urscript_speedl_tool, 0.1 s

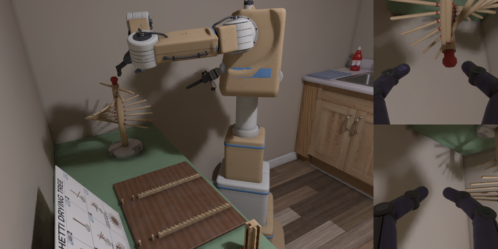R -4 369 1431, -88 44 16, -23 -11 -97, 19, tips 0 -18 146, 0 17 147. L -281 210 1134, -45 67 59, -79 0 -61, 70, tips 0 43 146, 0 -43 147. Base. Camera 654, -2 39 92, 100 5 0

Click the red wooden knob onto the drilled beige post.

halt
